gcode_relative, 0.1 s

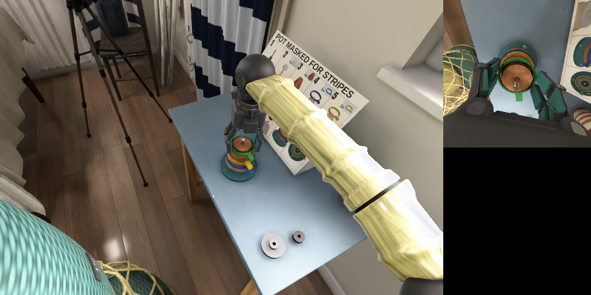R 654 75 881, -1 0 -100, 84 -55 -1, 70. Camera 314 -225 1413, 41 47 -78, 79 -61 4

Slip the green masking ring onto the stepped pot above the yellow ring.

G91 G1 X0.3 Y-0.5 Z-2.8 A0.0 B0.0 C0.0 S59.3
